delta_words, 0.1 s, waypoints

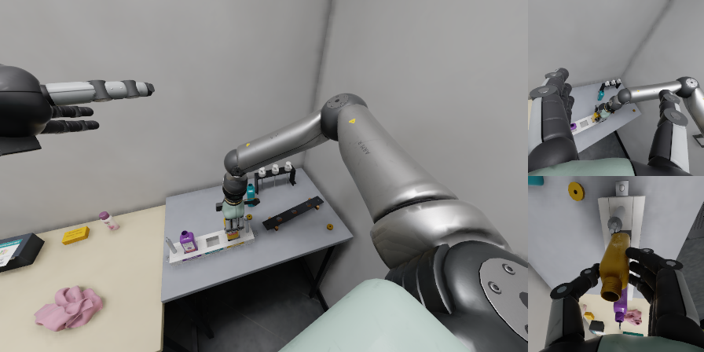R -126 635 451, -18 98 7, 34 13 -93, 36, tips 0 -27 144, 23 22 146, 0 26 147, -23 22 146. L -241 116 305, 35 33 88, 91 -33 -24, 126, tips 0 76 145, 23 -74 147, 0 -74 147, -23 -74 147. Base. Camera 1609, 0 66 75, 100 0 0

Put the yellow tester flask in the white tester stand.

R down 6 near 1 tipaway 0 close 15t500515496i500492498m500488496r500491497 L right 0 tipaway 0 B500500500
